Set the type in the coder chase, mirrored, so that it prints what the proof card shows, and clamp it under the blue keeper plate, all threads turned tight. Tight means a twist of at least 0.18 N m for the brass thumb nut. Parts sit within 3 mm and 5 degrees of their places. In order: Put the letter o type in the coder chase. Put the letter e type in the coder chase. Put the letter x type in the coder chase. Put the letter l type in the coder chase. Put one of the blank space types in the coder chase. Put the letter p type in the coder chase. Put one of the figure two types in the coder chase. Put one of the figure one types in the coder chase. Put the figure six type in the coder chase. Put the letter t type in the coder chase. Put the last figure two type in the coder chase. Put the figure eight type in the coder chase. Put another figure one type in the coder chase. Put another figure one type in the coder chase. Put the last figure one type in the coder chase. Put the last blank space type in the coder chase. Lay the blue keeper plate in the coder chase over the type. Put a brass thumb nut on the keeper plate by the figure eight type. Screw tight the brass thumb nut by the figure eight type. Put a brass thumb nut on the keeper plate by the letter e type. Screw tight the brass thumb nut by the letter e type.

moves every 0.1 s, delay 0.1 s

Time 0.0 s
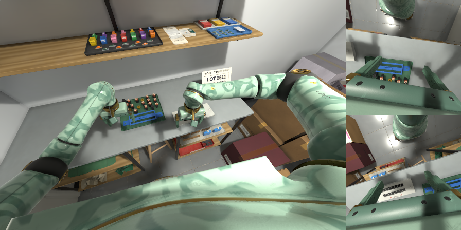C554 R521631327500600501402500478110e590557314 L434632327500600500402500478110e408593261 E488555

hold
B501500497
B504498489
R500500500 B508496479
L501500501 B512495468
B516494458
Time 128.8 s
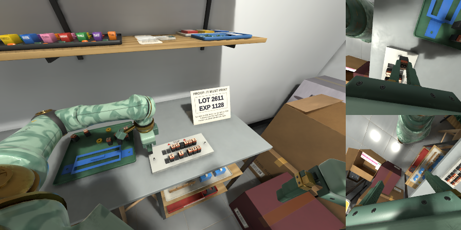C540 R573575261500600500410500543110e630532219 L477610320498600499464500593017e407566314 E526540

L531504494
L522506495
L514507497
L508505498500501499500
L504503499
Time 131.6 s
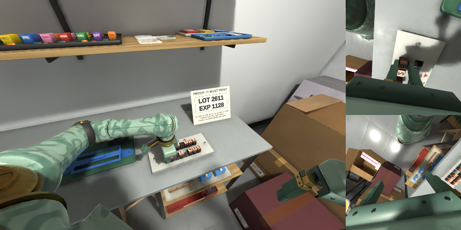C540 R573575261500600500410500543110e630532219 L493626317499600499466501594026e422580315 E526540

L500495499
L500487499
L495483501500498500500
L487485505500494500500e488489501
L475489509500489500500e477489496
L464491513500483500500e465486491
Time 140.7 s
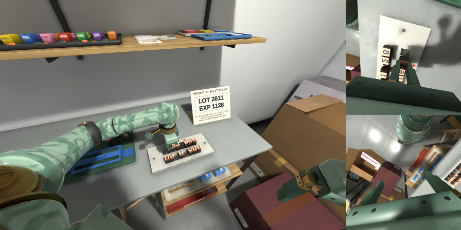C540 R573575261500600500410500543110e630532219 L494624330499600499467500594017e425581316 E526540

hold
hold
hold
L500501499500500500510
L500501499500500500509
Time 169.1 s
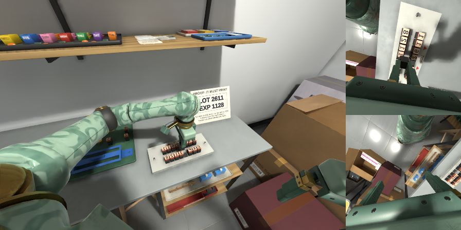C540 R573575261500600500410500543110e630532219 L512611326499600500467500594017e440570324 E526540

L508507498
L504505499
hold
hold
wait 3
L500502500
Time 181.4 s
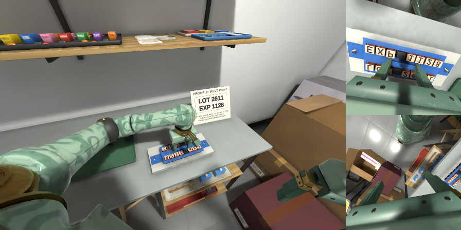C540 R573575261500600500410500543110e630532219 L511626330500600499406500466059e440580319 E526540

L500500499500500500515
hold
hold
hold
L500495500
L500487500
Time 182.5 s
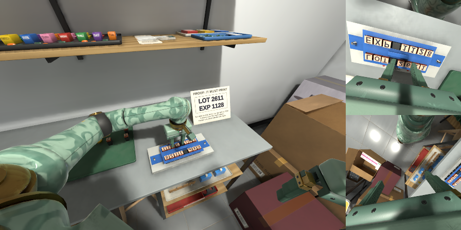C540 R573575261500600500410500543110e630532219 L503618332500600499406500466040e434575321 E526540

L444494519e453494489
L439496521e451491485
L438497522e452489483
L439497522e456487481
L439498522e460486480
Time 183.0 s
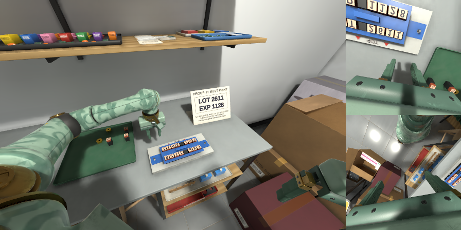C540 R573575261500600500410500543110e630532219 L474616343501600499406500466040e410570315 E526540

L438498522e463484479
L438500521
L439500521
L439501522
L438502522
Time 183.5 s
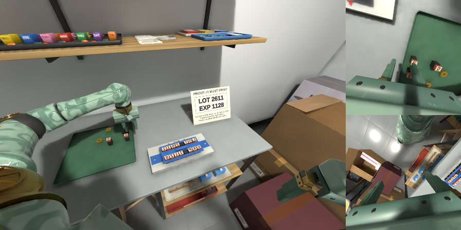C540 R573575261500600500410500543110e630532219 L445616353500600499406500466040e392562304 E526540

L438502522501500501500
L442503520
L448504517
L456505515
L465506512
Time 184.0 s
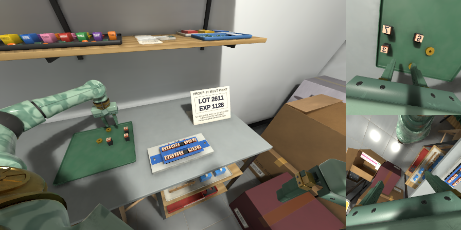C540 R573575261500600500410500543110e630532219 L412618364500600499406500466040e385556298 E526540

L475508509
L483509506
L489508504
L494506502
L497503501
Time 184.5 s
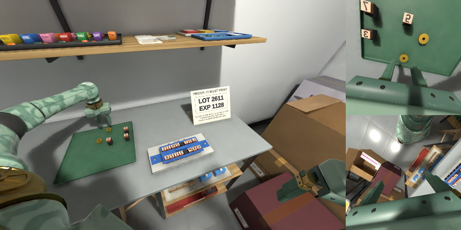C540 R573575261500600500410500543110e630532219 L401622368500600499406500466040e385557298 E526540

hold
hold
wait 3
L500504499
L500510499
L500517500
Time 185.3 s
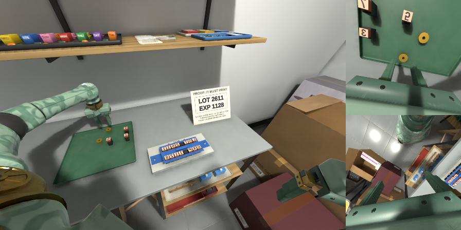C540 R573575261500600500410500543110e630532219 L400623368500600500406500466040e385558298 E526540

L500522500
L500522499
L500518500
L500513500
L500508499
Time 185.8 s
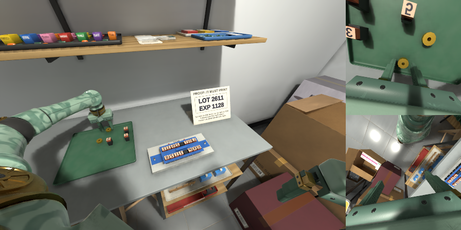C540 R573575261500600500410500543110e630532219 L400633368500600499406500466040e387562299 E526540

L500503499
hold
L500500500
L500500500500500500460
hold
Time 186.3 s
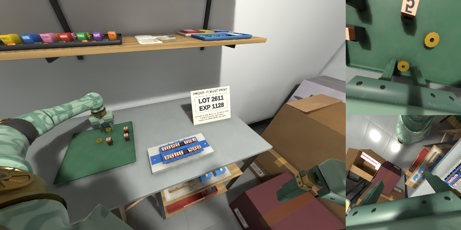C540 R573575261500600500410500543110e630532219 L400635368500600500406499466040e388563299 E526540

hold
hold
L500495500
L500487500
L500475500
L500463499
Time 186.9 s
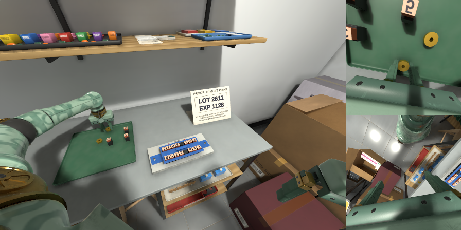C540 R573575261500600500410500543110e630532219 L401634368500600499406499467027e387562299 E526540

L503463497
L510475493500499500500
L519487487
L529492480499498499500
L538493475499497499500
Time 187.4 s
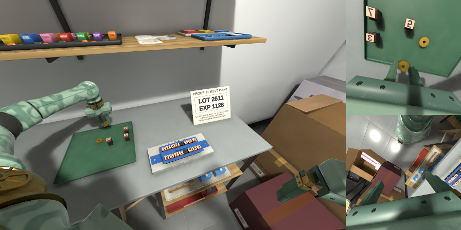C540 R573575261500600500410500543110e630532219 L403620366499600500406499466027e384555297 E526540

L544494470500496500500
L548495468500496500500
L549496467499496499500
L550497468499496499500
L550498468499496499500
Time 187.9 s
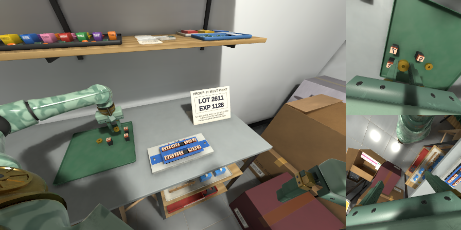C540 R573575261500600500410500543110e630532219 L425617352499600500408499460027e382552295 E526540

L550498467499496500500
L550499467500496500500
L550500467500496499500
L549501467500496499500
L546501469499497500500
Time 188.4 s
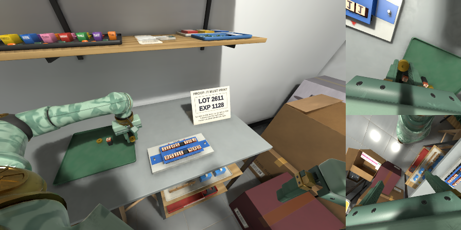C540 R573575261500600500410500543110e630532219 L451616336499600500412499453027e389561302 E526540

L542502473499497500500
L535503478500497499500
L528504481500498499500
L521505485500498500500e518513507
L514506490
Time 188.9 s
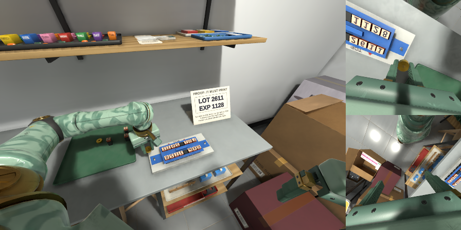C540 R573575261500600500410500543110e630532219 L472617322500600500414500448027e402570310 E526540

L509506494
L505505496
L502503498
hold
hold
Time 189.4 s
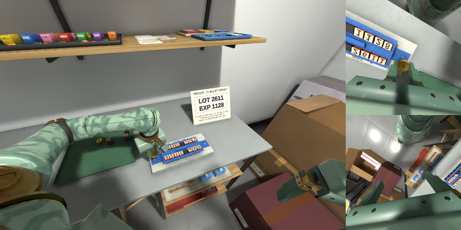C540 R573575261500600500410500543110e630532219 L478621318499600499415499447027e407574311 E526540

hold
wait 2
L500504499
L501509499
L501512499
L500512500
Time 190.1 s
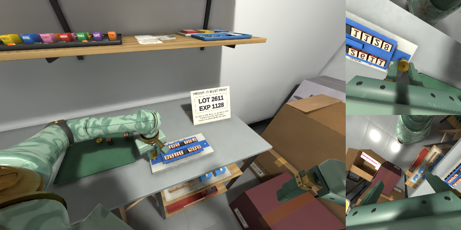C540 R573575261500600500410500543110e630532219 L478623318499600499415499447027e407575311 E526540

L500511500
L500508500
L500506499
L500505499
L500505500
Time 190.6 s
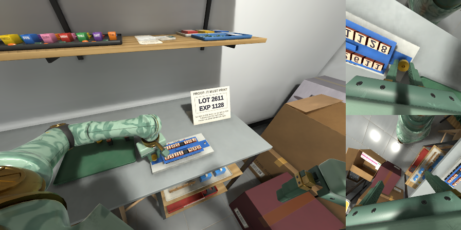C540 R573575262500600500410500543110e630532219 L478628318499600499415499447027e407578309 E526540

L500503500
hold
L501501500
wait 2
L501501500500515499500
L501501500500533499500e500507496
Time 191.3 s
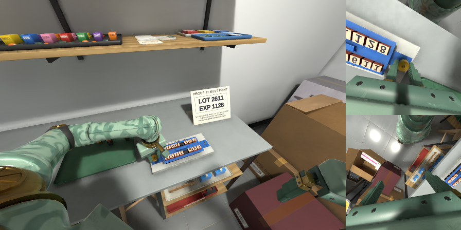C540 R573575262500600500410500543110e630532219 L478629318499600499414499449027e407578309 E526540

L501501500500547500500
L501501500500556500500
L501501500500560500500
L501501499500561500500e501508495
L501501499500561500500
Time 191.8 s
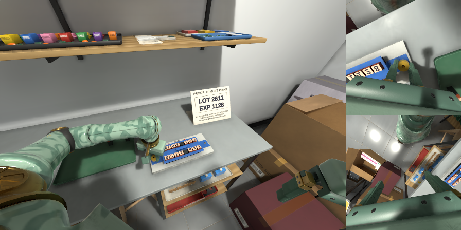C540 R573575261500600500410500543110e630532219 L478629318499600500407500537027e407580308 E526540

L501501499500561500500
L501501499499561500500e502509495
L501501499499561500500
L501501499500561500500
L501501499500562500500e503510494
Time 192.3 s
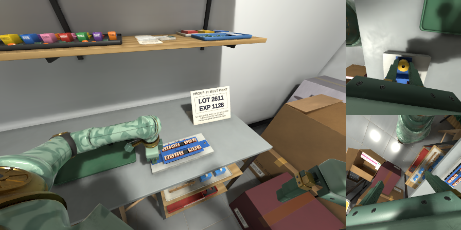C540 R573575262500600500410500543110e630532219 L478629318499600500491500600027e408584305 E526540

L501501499500561500500
L501501499500561500500
L501501499499561500500e504510494
L501501499499561500500
L501501499500562500500e504512492
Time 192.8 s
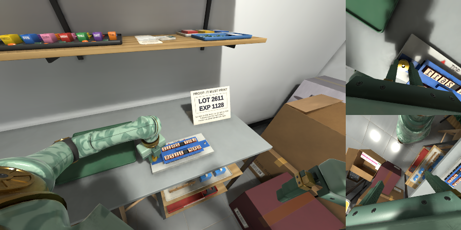C540 R573575262500600500410500543110e630532219 L478629318499600500584501554027e409588303 E526540

L501501499500561500500
L501501499499561500500e505512492
L501501499499561500500e504508495
L501501499500561500500
L501501499500561500500e500501499
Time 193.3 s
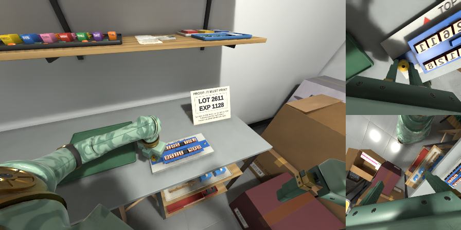C540 R573575261500600500410500543110e630532219 L478629318500600500587500450027e411593300 E526540

L501501499500561500500
L501501499500561500500e500500500
L501500499500561500500
L501500499500560500500
L501500499500552500500
